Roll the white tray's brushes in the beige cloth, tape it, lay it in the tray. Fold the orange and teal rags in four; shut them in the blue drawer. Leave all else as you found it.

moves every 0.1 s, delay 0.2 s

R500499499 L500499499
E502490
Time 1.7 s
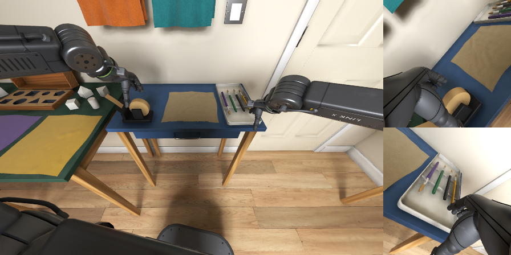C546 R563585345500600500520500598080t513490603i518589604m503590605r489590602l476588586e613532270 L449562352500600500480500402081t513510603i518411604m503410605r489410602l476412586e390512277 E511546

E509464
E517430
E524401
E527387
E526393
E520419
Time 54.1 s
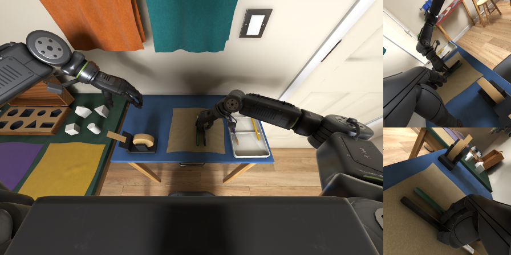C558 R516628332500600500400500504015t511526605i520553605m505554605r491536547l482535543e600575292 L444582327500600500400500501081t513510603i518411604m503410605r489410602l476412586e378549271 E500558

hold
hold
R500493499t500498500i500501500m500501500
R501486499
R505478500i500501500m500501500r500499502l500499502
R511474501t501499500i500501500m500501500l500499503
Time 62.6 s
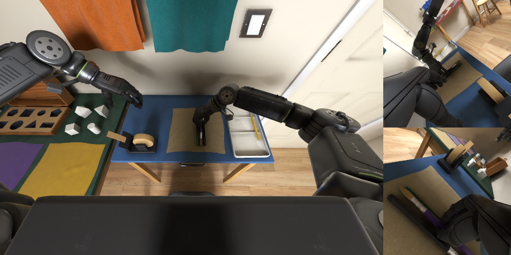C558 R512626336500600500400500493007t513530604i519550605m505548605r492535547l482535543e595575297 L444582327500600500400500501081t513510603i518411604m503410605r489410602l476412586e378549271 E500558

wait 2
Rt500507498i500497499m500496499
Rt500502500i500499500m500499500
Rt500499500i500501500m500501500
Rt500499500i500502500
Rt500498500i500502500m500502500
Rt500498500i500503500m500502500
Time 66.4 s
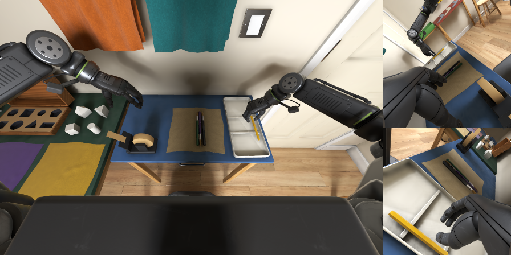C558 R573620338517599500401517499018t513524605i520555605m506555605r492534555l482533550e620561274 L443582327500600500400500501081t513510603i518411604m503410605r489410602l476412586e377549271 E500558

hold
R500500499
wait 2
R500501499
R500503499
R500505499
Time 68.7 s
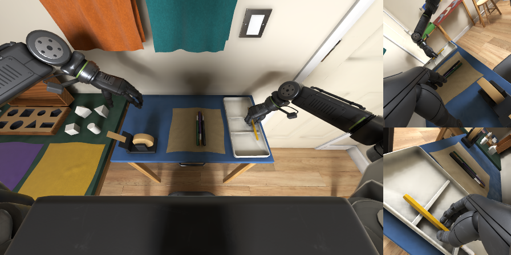C558 R575627338517599500401517499010t513528605i520551605m506551605r492534555l482533550e619564274 L443582327500600500400500501081t513510603i518411604m503410605r489410602l476412586e377549271 E500558

Rt500502499i500499499m499500500
Rt500507498i499497499m499499499r500500499
Rt501513496i499497498m499498498r500500497l501500498
Rt501511496m500496498
Ri499495498m500495498
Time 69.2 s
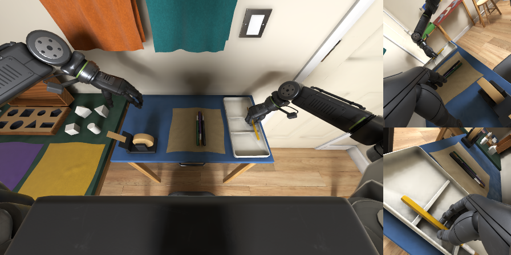C558 R575627338517599500401517499006t512530605i520549606m505550605r492534554l482533550e619564274 L443582327500600500400500501081t513510603i518411604m503410605r489410602l476412586e377549271 E500558

Rt501509497i499494498r500500498l501500498
Rr500500498
Rr500500498l500500498
hold
Rr499500498l500500498
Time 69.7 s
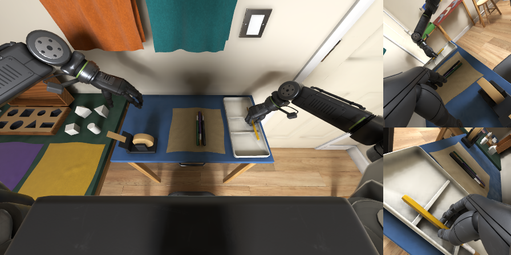C558 R575627338517599500401517499006t512530604i520549605m505549605r492534551l483533547e619564274 L443582327500600500400500501081t513510603i518411604m503410605r489410602l476412586e377549271 E500558

R500498499
R499493499
R499485499r500501498l500501499
R494477499500500501500
R488473498500500502500
R477475496500501504500
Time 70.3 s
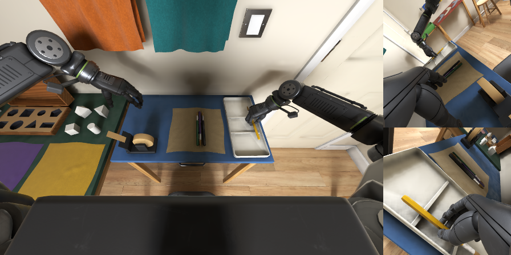C558 R575623337517599500401517499006t512530604i520548605m505549605r492534548l482534544e619562274 L443582327500600500400500501081t513510603i518411604m503410605r489410602l476412586e377549271 E500558

R467481495500501506500r500501499l500501499
R460488494500501506500
R457495494500501506500
R456499494500500505500e491505513
R455500495500500505500e489504516
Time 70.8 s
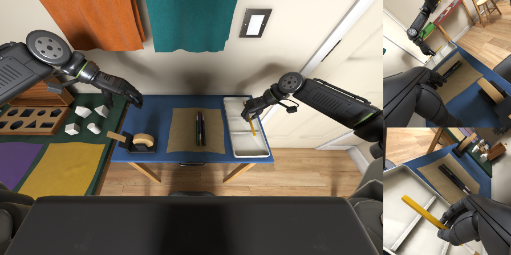C558 R563616336511599500401511500006t512530604i520548605m505549605r492535547l482535543e618562276 L443582327500600500400500501081t513510603i518411604m503410605r489410602l476412586e377549271 E500558

R456500495500500505500
R456500495500500504500
R456500495500500504500
R456501496501500504500
R456501496
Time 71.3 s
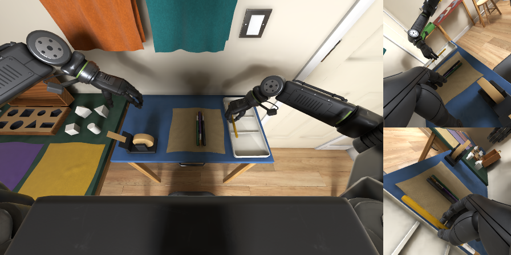C558 R544616334505600499400505501006t512530604i520548605m505549605r492536547l482535543e613565283 L443582327500600500400500501081t513510603i518411604m503410605r489410602l476412586e377549271 E500558

R455502495501500503500
R456503495
R457506495500500502500
R464510496
R471513496e482508513
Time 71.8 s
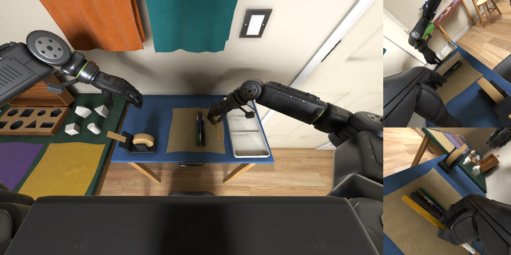C558 R522617333501600500400501501006t512530604i520548605m505549605r492536547l482535543e605569291 L444582327500600500400500501081t513510603i518411604m503410605r489410602l476412586e378549271 E500558

R481513497
R488510498
R494506499
hold
hold
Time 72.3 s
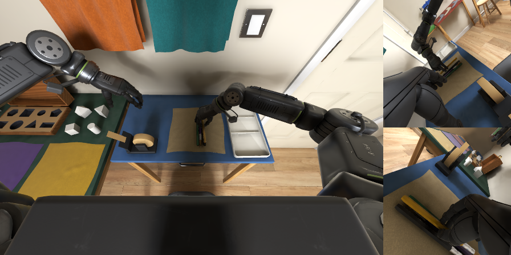C558 R514622332500600500400500501006t512530604i520548605m505549605r492536547l482535543e599572295 L444582327500600500400500501081t513510603i518411604m503410605r489410602l476412586e378549271 E500558

hold
hold
R501501499
R501502499500501500500
R501504499
R501505499
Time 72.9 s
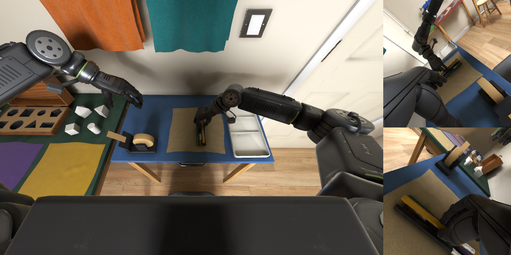C558 R513623332500600500400500501006t512530604i520548605m505549605r492536547l482535543e599572295 L444582327500600500400500501081t513510603i518411604m503410605r489410602l476412586e378549271 E500558

R501506499500501500500
R501506499
hold
R501502499
R500501499
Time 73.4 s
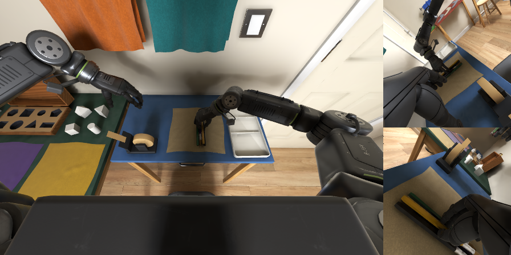C558 R514625332500600500400500502006t512530604i520548605m505549605r492536547l482535543e599573295 L444582327500600500400500501081t513510603i518411604m503410605r489410602l476412586e378549271 E500558

hold
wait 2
Rt501508498i499496499m500497499
Rt500503500i500499500m500499500
Rt500499500i500501500m500501500
Rt500499500i500501500m500501500
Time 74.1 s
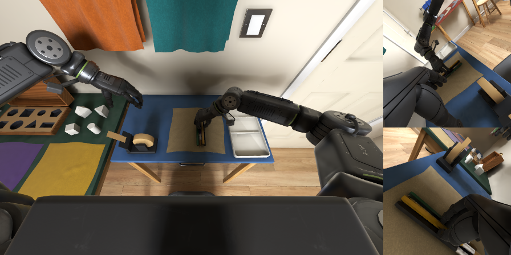C558 R514626332500600500400500502006t512530605i520549605m505549605r492536547l482535543e599574295 L444582327500600500400500501081t513510603i518411604m503410605r489410602l476412586e378549271 E500558

Rt500498500i500502500m500502500
Rt500498500i500503500m500503500
Rt500497500i500504500m500504500
Rt500497500i500503500m500502500r500498502l500499503
Rr500499505
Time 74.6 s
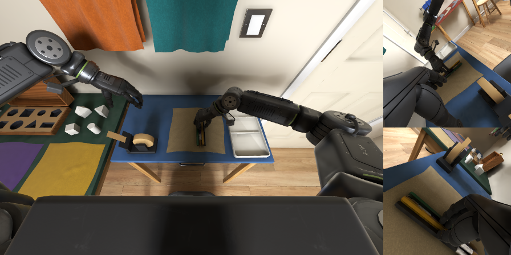C558 R514626332500600500400500502012t512527605i520551605m505552605r492536547l482535543e599574295 L444582327500600500400500501081t513510603i518411604m503410605r489410602l476412586e378549271 E500558

Rl501498503
Rr500500503l501499503
Rr500500502l500499503
Rr500500502l500500503
hold
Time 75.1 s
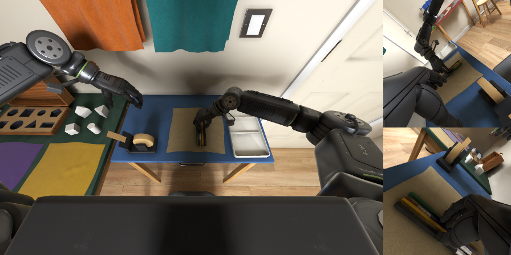C558 R514626332500600500400500502016t512525605i520554605m505554605r492534553l482533549e599574295 L444582327500600500400500501081t513510603i518411604m503410605r489410602l476412586e378549271 E500558

Rr500500502
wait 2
Rr500500501 Lr500501500
Li501500500m501500500r500517501l501507503
Li502500500r501544490l503531505
Lm502500500r502553464l506551489
Lr502538456l505546465
Ll504524460
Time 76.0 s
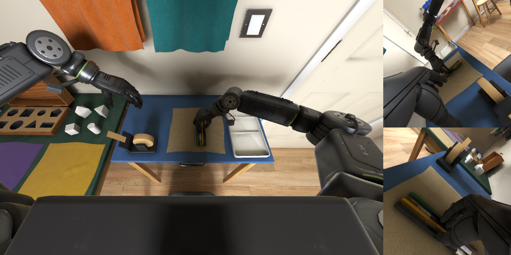C558 R514626332500600500400500502016t512525605i520554605m505554605r492534555l482533550e599574295 L444582327500600500400500501081t513510603i519411604m504410605r490441599l478432591e378549271 E500558

Ll501504475
Ll500499491
R501499499t501498500i500501500m500502500 L502500499t500498501i500505501m500503500r500499496
R501495499500501500500t501494500i500506500m500506500 L507502497t500492501i500511501m500508500r500499497
R501490499 L514506496500501500500t500489501i500514501m500512500l500500499
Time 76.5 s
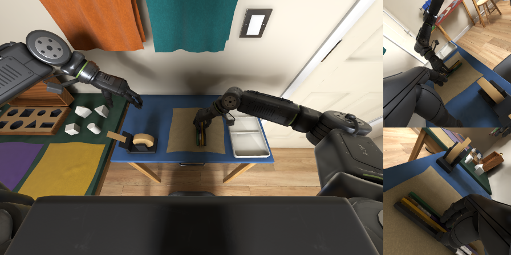C558 R514626332500600500400500502016t512525605i520554605m505554605r492534555l482533550e599574295 L444582327500600500400500501081t513511603i520411604m505411605r492467559l482467551e378549271 E500558

R501485499 L523511494500502500500t500488501i500512500m500512500
R502483500500501500500 L531514493501503500500t500488500i500511500m500512500
R503485502 L538517491t500488500i500511500m500512500
R505487503 L541518491t500489500i500511500m500512500
R508490505 L543518491t500489500i500505500m500511500
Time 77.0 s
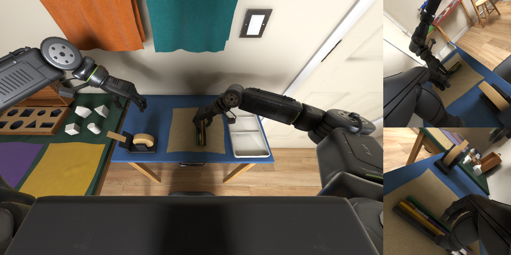C558 R514621333500600500400500503028t513519605i520560605m505560605r492534555l482533550e600571295 L452586326500600500400500503054t513495605i520430606m505427605r492466556l482467550e380551276 E500558

R511492507 L544518491t500491500i500505500m500505500
R514494509 L545517491t500497500m500504500e518507526
R516495510 L545516492i500501500m500501500e520506527
R517495511 L545516492t500492498i500505499m500506499r500500499l500500499
R517496512 L544516493t500498500i500501500m500501500l500501500
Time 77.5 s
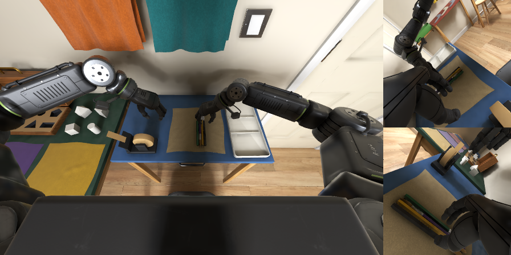C558 R518618336500600500400500504028t513519605i520560605m505560605r492534555l482533550e601570294 L470594322499600500400499504031t513483605i520440606m505439605r492466556l482467550e387555286 E500558

R517496512 L544516493500500499500t500492499i500504499m500504499l500500499
R516498511 L544517494t500502500i500498500m500498500l500500501
R514498510 L545516494t500502500
R513499510 L545516495r500500501
R512500510 L545514495e537508525
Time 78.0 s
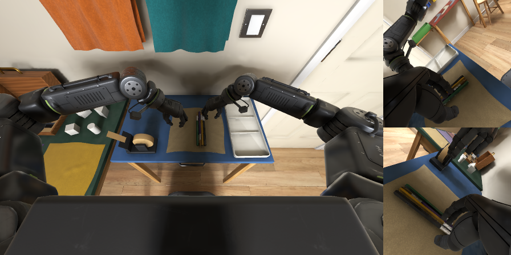C558 R525616341500600500400500504028t513519605i520560605m505560605r492534555l482533550e603569293 L489601319500600500400500504023t513478604i520442605m505442605r492466555l482467550e399559298 E500558

R512502510 L545514496
R511503509 L545513496
R510503509 L545513496
R509504509 L545514496
R509505509 L544516496
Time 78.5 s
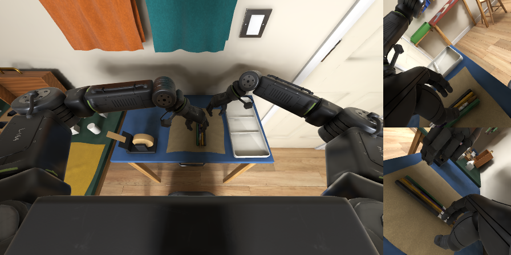C558 R530617345500600499400500504028t513519605i520560605m505560605r492534555l482533550e603569293 L509608318500600500400500504027t513480604i520440605m505440605r492466556l482467550e415563307 E500558

R508507508 L542520497
R506509506 L538524498
R503511504e497502502 L530526498
R502512502 L522525499e523512501
R500510501 L513521499
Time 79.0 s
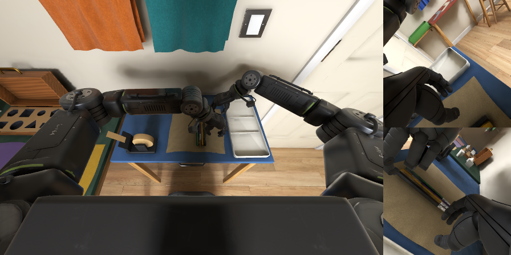C558 R534620349500600500400500504028t513519605i520560605m505560605r492534555l482533550e602570293 L527616317500600500400500504028t513480604i520440605m505440605r492466556l482467550e432570311 E500558

R500508500 L507515500
L502509499
hold
hold
hold
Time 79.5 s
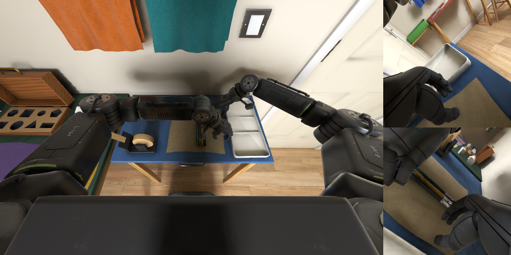C558 R534624350500600500400500504028t513519605i520560605m505560605r492534555l482533550e601571293 L533624317500600500400500504028t513480604i520440605m505440605r492466556l482467550e436573311 E500558

hold
hold
R499499499
R498499499 L499499500
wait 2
L499499499
hold
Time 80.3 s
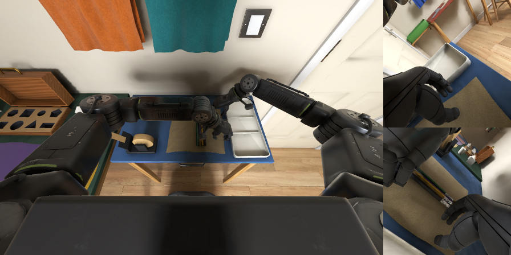C558 R534624350500600500400500504028t513519605i520560605m505560605r492534555l482533550e601571293 L532624317500600500400500504028t513480604i520440605m505440605r492466556l482467550e436573311 E500558

hold
R499500499 L498500499
R499501499 L498501499
R499503499 L497503499500500499500
R499504499 L497504499
R499505499 L497506499500500498500
R498506499 L497506499
R498506499 L497506499
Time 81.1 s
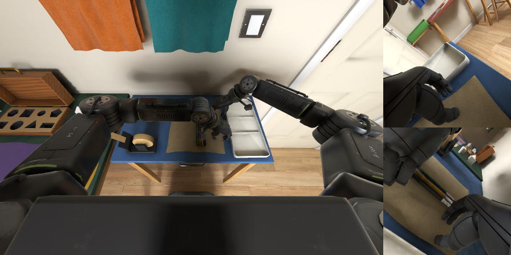C558 R534626350500600500400500504028t513519605i520560605m505560605r492534555l482533550e601572293 L532626317501600500400501504028t513480604i520440605m505440605r492466556l482467550e435574311 E500558

R499506499 L497506499500500499500
R499505499 L498506499
R499505499 L499505499
L500504499
R499502499
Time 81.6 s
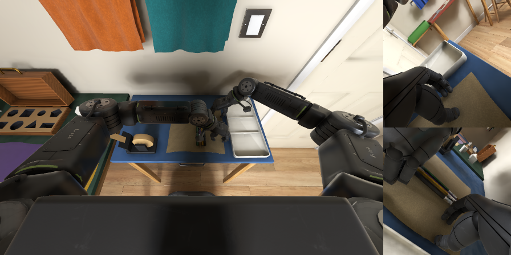C558 R534628350500600500400500504028t513519605i520560605m505560605r492534555l482533550e600573293 L531628317503600500400503504028t513480604i520440605m505440605r492466556l482467550e434576310 E500558

hold
L499500499
Rt500500499
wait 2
Rt500503500i500497500m500497500 Lt500498500i500502500m500502500
Rt500504500i500495500m500495500 L499500499t500495500i500504500m500504500
R499500499i500495500m500495500 L498500499m500504500
Rt500504500i500494500m500495500 Li500504500m500504500
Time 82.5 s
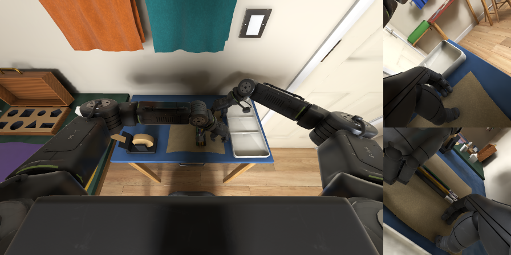C558 R534629350500600500400500504026t513520604i520559606m505558605r492534555l482533550e600573293 L531629317503600500400503504026t513480604i520441605m505441605r492466556l482467550e434576310 E500558

Ri500494500m500495500 Lt500496500i500504500m500504500
Rt500503500i500494500m500495500 Li500504500m500504500
Rt500504500i500493499m500495500 Lt500497500i500504500m500504500
Ri500493499m500495500 Lt500496500i500504500m500504500
Rt500504500i500493499m500495500 Li500504500m500504500
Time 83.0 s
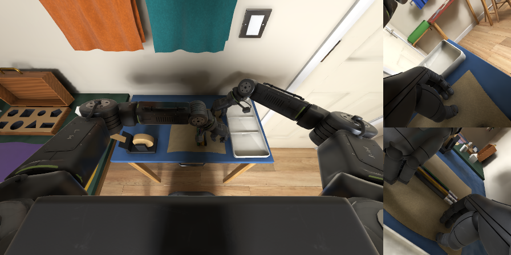C558 R533629350500600500400500504013t513525604i520551606m505550605r492534555l482533550e600573293 L531629317503600500400503504014t512475604i520448605m505448605r492466556l482467550e434576310 E500558

Rt499505500i500494500m500494500 Lt500496500i500505500m500504500
Ri499494500m500494500 Lt500496500i500505500m500505500
Rt500506500i499494499m500494499 Lt500496500i500505500m500505500
Rt500507499i499494498m500493499 Lt500495500i500505500m500505500
R499500499t500506500 Lt500495500i500505500m500505500
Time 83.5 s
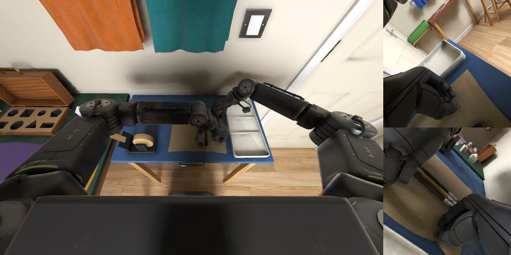C558 R534629350500600500400500504001t512529605i520542606m505543606r492534555l482533550e600573293 L531629317503600500400503504003t512470604i520455605m505455605r492466556l482467550e434576310 E500558

Rt500507499 Lt501495500i500506499m500505500
Rt500508500 Lt501494500m500505500
Rt501507499i500501501 Lt501494500
Rt501512496i499498499m499494497r500500499 Lt501492499
Rt502520493i497492497m498491495r500500497l500500498 Lt501490497i498504499m499504498r500500499l500500499
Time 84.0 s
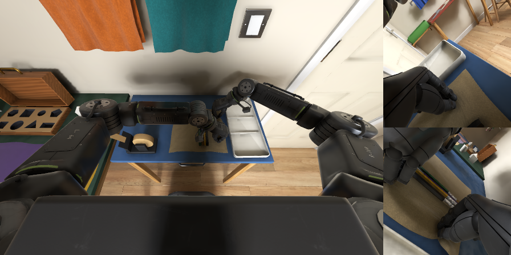C558 R533629350500600500400500504000t512532606i520539604m506540606r492534555l482533550e600573293 L531629317503600500400503504000t512467606i520460605m506460606r492466556l482467550e434576310 E500558

Rt503524491i497490496m498489494l501500498 Lt502482494i497508497m499508496r500500498l500500498
Lt503476491i496510495m498510494r500500497l501500498
R499500499t502522491r500500498l501501498 L499501499l501500498
R497500499r500500498 L498501499r500500498l501500498
R496500499r500500498l500500498 L497500499t501479491r500500498
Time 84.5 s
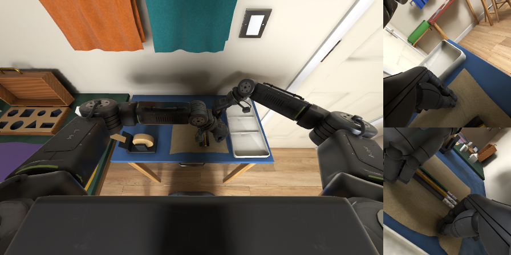C558 R533629350500600500400500504000t513537605i521538604m505537605r492534552l483533547e600573293 L531629317503600500400503504000t514463605i521460605m506462605r492467553l482467548e434576310 E500558

R496500499r500500498l500500498 L496500499r500500498l500500498
R496500499r500500498 L495500499r500500498l500500498
R496500499r500500498l500500498 L495500499r500500498
R496500499r500501498 L496500499r500500498l500499498
R496500500l500501499 L496500499r500499498
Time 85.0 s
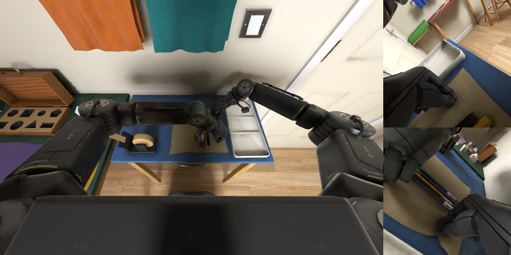C558 R532629350500600500400500504000t513537605i521538604m505537605r492534550l482534545e599573294 L530629317503600500400503504000t514462605i521460605m506462605r492467551l482467546e432576309 E500558

R496500500l500501499 L496500499l500499498
Rr499501499 L496500499r500499499
R497500499l500501499 Lr500499499l500499499
L498500499
Rr500501499
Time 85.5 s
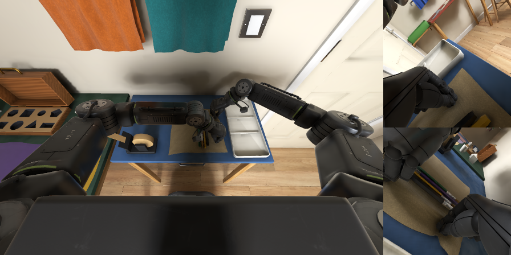C558 R531629350500600500400500504000t513537605i521538604m505537605r491535547l482535543e599574294 L528629317503600500400503504000t514462605i521460605m506462605r492466548l482466543e431576309 E500558

Lr499499499
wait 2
R499499499 L499499499
R499498499 L499498499
R499496499 L499496499
R498494499 L499495499
R498493499 L499494499
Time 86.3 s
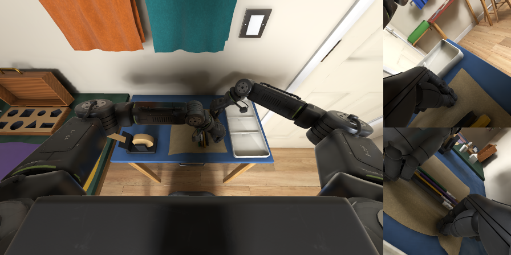C558 R531629350500600500400500504000t513537605i521538604m505537605r492536547l482535543e599573294 L528629317503600500400503504000t514462605i521460605m506462605r491464547l482465543e431576309 E500558

R498493499 L499493499
R499493499 L499493499
R499493499 L499493499
R499494499 L499494499t499501500i499499501m499496500r500500501
R499494499 L499495499r500501504l501501503
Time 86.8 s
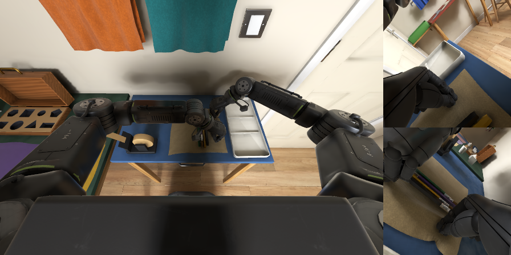C558 R530626350500600500400500504000t513537605i521538604m505537605r492536547l482535543e599572294 L528626317503600500400503504000t514462605i521460605m506462605r491464547l482465543e430574309 E500558

L499496499t499501499r500501505l501502505
R499497499 Li499500500r500501505
R499498499 Lr500501504l500501504
Rt500500499i499504501m500505500r500499502l500499502 L500499499t500497499
Rr500498504l501498504 Lt501496499i500501500m500501500l500500501
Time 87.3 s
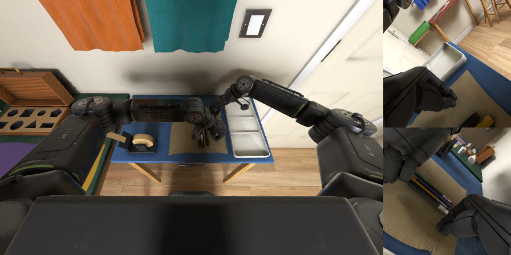C558 R530625350500600500400500504000t513537605i521538604m505537605r492536547l482535543e599572294 L528625317503600500400503504000t513465605i520458605m505459605r491466553l482467548e430574310 E500558

Ri499503501r500498506l501498505
Rm500501500r500499505l501499504 Lr500500499
Rt500504499i499500500m500499500l500500503 Lt500498499m500500499
Rt500505499l500500501 Lm500499500
Ri500499500 Lt500497499m500499500
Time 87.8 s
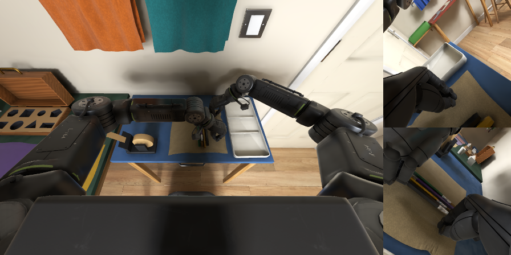C558 R530625350500600500400500504000t513535605i520541605m505541605r492534553l482533548e599572294 L528625317503600500400503504000t513464605i521458606m505459605r491466554l482467549e430574310 E500558

Rt500503499i501500500m501500500 Lt500496498i499502499m500501500l500500499
Rt500502499i501500500r500500501l500500501
Rm500501500 Lr500499499
Rm499500500 Lt501495498l500499499
Rt499503499 Lr500499498l500499498
Rt500503499
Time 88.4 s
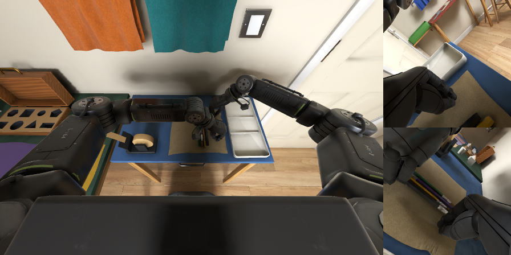C558 R530625350500600500400500504000t513536605i521542606m505542605r492534554l482533549e599572294 L528625317503600500400503504000t513464604i520458605m505459605r491466553l482467548e430574310 E500558

Rr500500499l500500499 Lt500496499
Rt500503499i499498499m500499499
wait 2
Rt500504498r500500499l501500499
hold
Rr500500498
Rt500500499i500501501m500503501r500500499 Lt500500499i500498500m500497500
Rt499486502i501513502m501516502r500500501l500500501 Lt500514501i502487502m500484502r500500502l501500501
R499500499t499472501i500527501m501526501 L500500499t500527500i501474501m500476501r500501503l501501503
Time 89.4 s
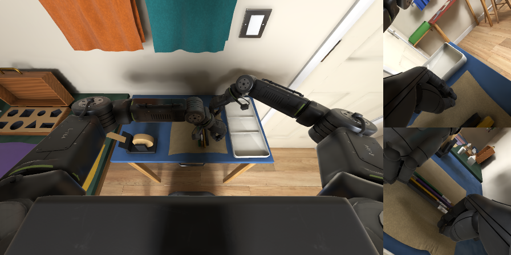C558 R530625350500600500400500504000t513537604i521542605m504542605r492534552l482533548e599572294 L528625317503600500400503504000t513464604i520457605m505459605r492465551l482466546e430574310 E500558

Rt500470500i500525500m500527500r500499502 Lt500529500i501476500m500475500r500501504
Ri499520498m500519499r500500502l500500502 L501501500500499501500i499481498m500481499
R499500498t501491499m500509499 Ll500500501
R499501498501499500500t500497500 L501501500i498496499
Rr500500501 L501500499
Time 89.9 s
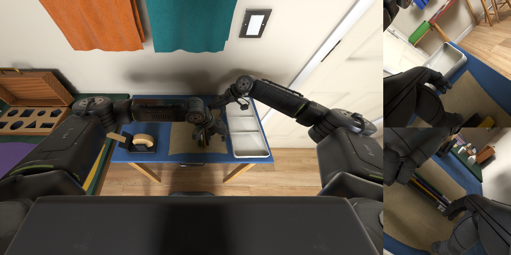C558 R530625350500600500400500504053t513506604i521572606m505573606r492534555l482533550e599572295 L528625317502600500400502503052t513493604i521429605m505428606r492466555l482467549e431574310 E500558

L501500499500499501500
R499500499 L501500499
R499501498500499500500 L501501499
R498501498 L501501499
L501501499501500501500
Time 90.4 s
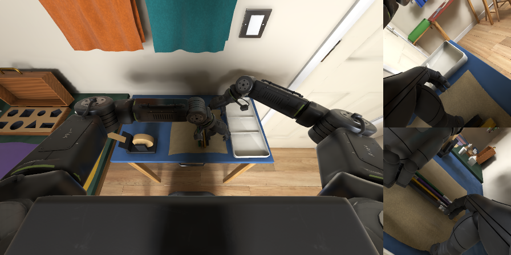C558 R530625350500600500400500503055t512505605i520573605m505573605r492534556l482533550e599572294 L529625317501600500400501502054t513495604i520428605m505427606r492466555l482467550e432574310 E500558

L501500500
R499500499 L501500500500499501500
hold
R499500498500499500500 L500500499
R499500498 L500500499
